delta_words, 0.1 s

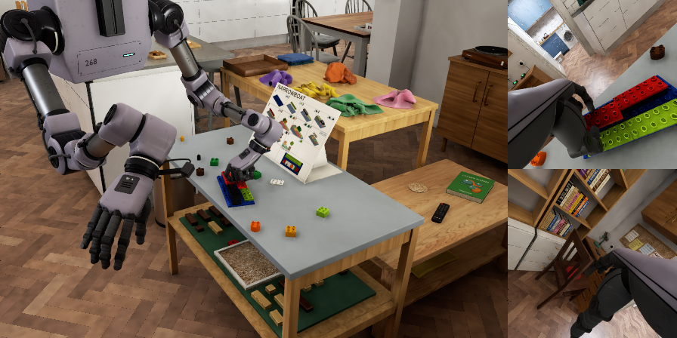R -227 528 691, -16 96 -24, -18 -27 -94, 96, tips 15 -12 123, 26 105 124, 5 106 125, -16 106 122, -40 102 103. L -42 812 1455, 0 100 0, 93 0 37, 15, tips 15 -25 108, 23 -66 109, 5 -44 65, -12 -42 58, -28 -39 52. Base. Camera 869, 0 46 89, 100 -1 0

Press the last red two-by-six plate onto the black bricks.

R right 0t500500500i500500500 L left 13 down 10 near 24 ccw 4 close 15t501496499i500505498m500500500r500500500l500500500 B500500500
